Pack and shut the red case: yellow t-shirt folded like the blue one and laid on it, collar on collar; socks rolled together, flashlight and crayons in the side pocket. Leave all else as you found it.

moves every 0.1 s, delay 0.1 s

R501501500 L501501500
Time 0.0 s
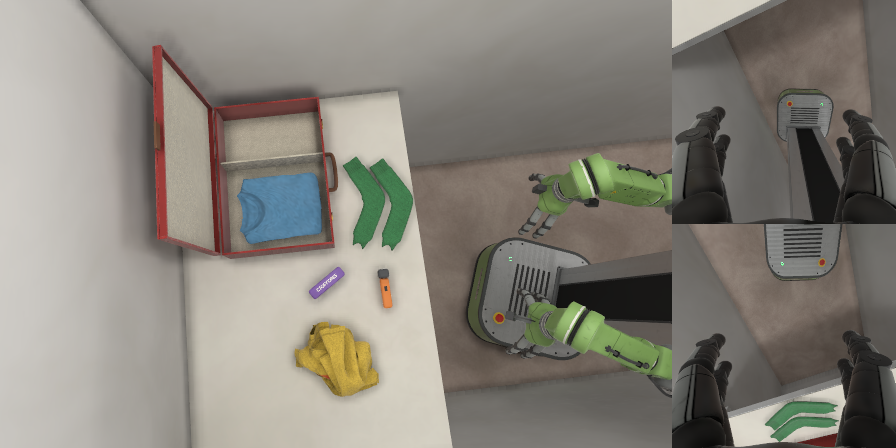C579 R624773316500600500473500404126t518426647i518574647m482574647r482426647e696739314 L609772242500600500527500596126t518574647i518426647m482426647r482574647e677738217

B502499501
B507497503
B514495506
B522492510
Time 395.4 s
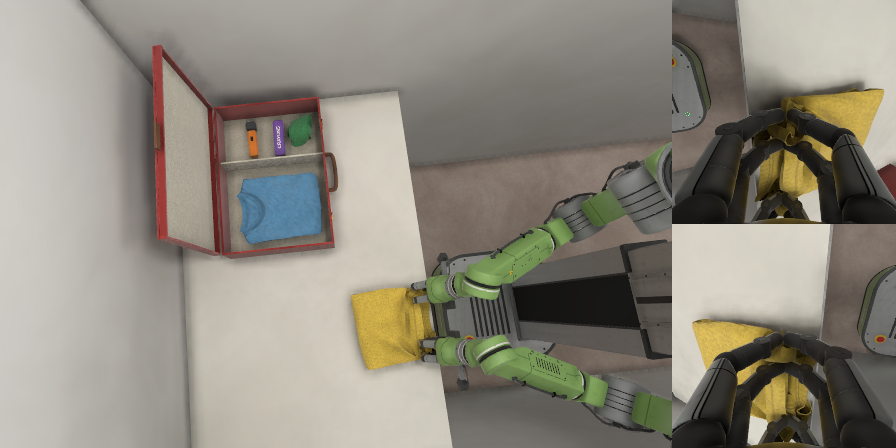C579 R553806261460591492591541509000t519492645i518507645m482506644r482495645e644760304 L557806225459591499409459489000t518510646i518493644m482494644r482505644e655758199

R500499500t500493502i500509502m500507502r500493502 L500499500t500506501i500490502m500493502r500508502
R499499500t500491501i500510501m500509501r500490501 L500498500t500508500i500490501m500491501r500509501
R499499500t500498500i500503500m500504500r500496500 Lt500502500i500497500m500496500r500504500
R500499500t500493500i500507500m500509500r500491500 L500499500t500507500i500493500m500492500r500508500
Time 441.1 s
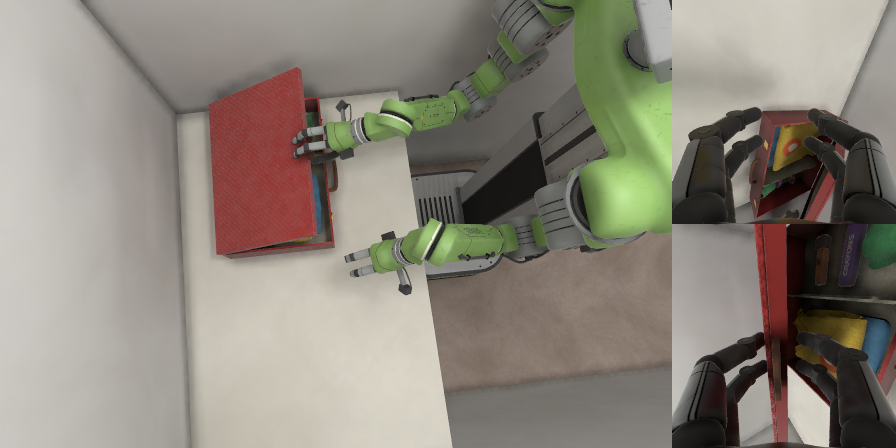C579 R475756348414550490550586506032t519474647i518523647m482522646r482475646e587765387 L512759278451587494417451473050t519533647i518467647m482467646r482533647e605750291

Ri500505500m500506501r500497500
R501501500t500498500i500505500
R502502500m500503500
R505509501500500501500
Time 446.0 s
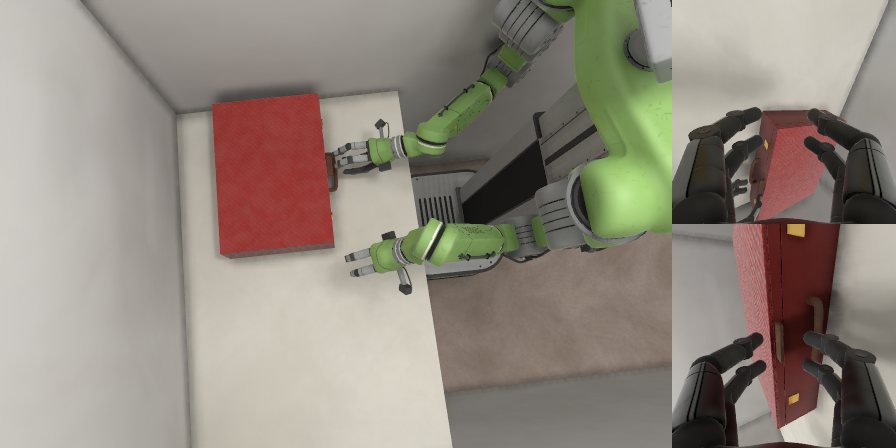C579 R501786351411544490544590505045t518469647i518530647m482531647r482470646e612762410 L512759278450587494417451473050t519533647i518467647m482467646r482533647e605750291

R511475501501500492500t500493500i500507500m500507500r500493500
R508474501501500492500t500498500i500502500m500502500r500498500
R505473501501500492500t500493500i500507500m500507500r500493500
R505473501501500492500t500498500i500502500m500502500r500498500
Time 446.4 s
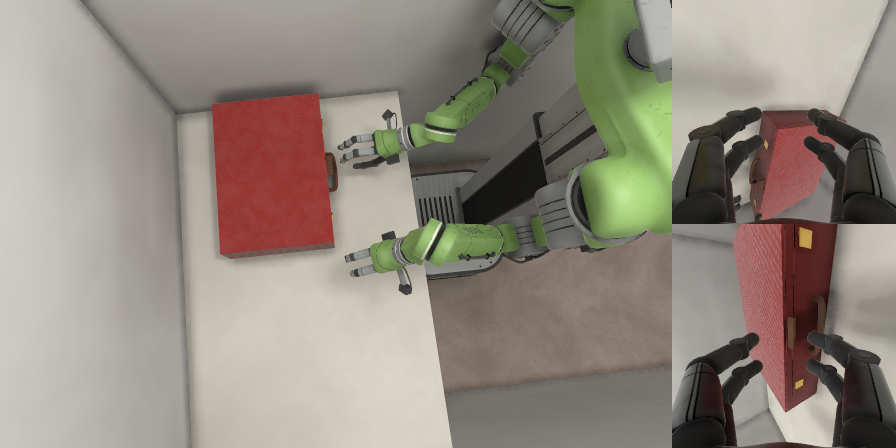C579 R506775352416554491553584506055t518464647i518535647m482535647r482465646e611761410 L512759278450587494417451473050t519533647i518467647m482467646r482533647e605750291

R506472500501500492500t500493500i500508500m500508500r500492500
R506474500501500493500t500493500i500508500m500508500r500492500e481503481
R503484500500500495500
hold
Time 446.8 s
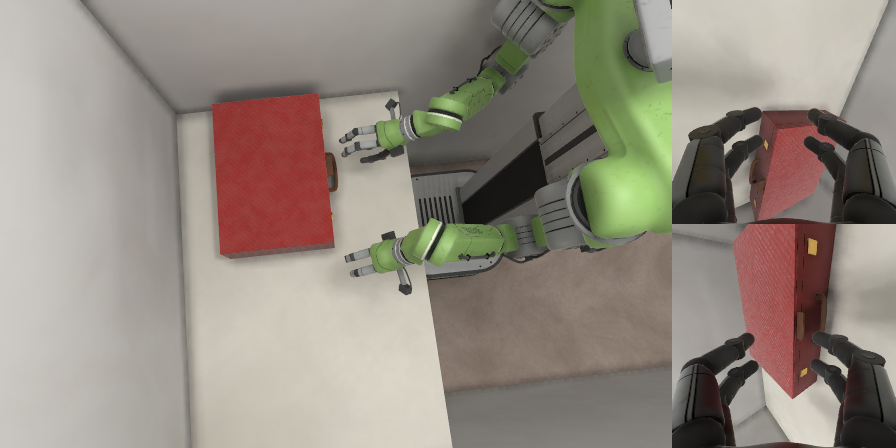C579 R508764352423563491562578507067t518458647i518542647m482542647r482459646e606762404 L512759278450587494417451473050t519533647i518467647m482467646r482533647e605750291

hold
hold
R501501501
hold
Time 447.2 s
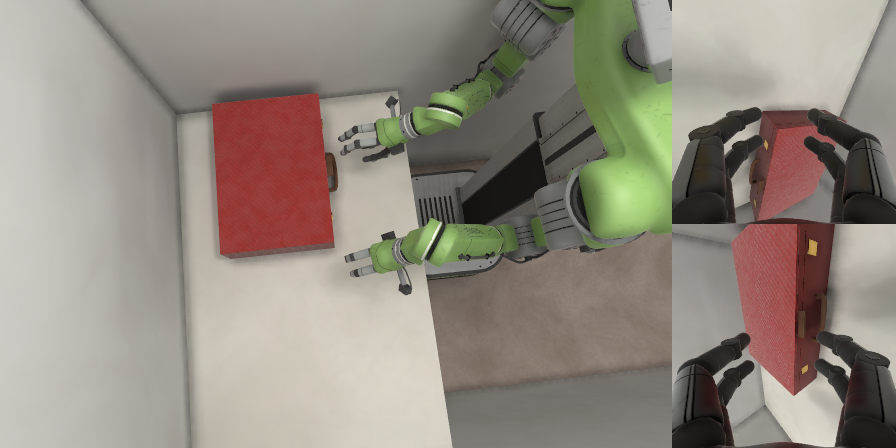C579 R508762352424564491564577507074t518455647i518545647m482545647r482455646e604762402 L512759278451587494417451473050t519533647i518467647m482467646r482533647e605750291

hold
hold
hold
hold
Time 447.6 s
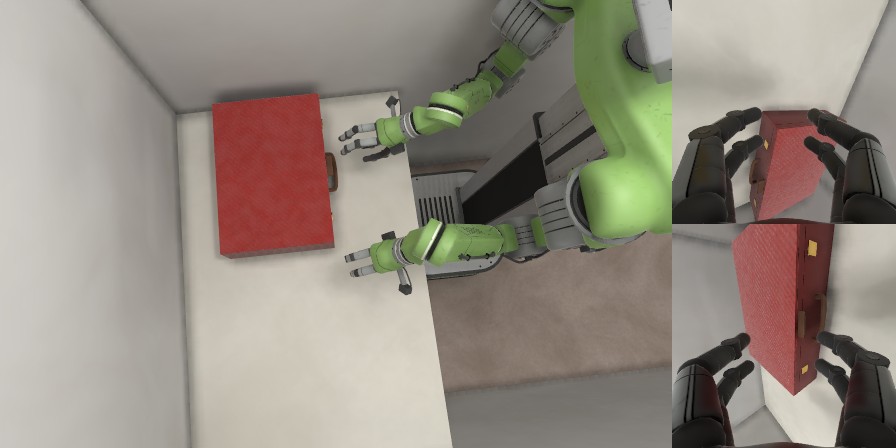C579 R508762352424564491564577507074t518455647i518545647m482545647r482455646e605762402 L512759278451587494417451473050t519533647i518467647m482467646r482533647e605750291

hold
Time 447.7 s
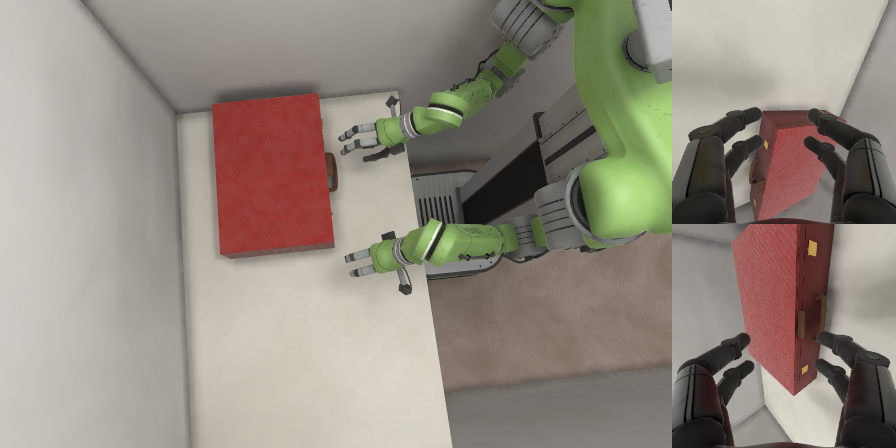C579 R508762352424564491564577507074t518455647i518545647m482545647r482455646e605762402 L512759278451587494417451473050t519533647i518467647m482467646r482533647e605750291

hold
hold
hold
hold
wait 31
done
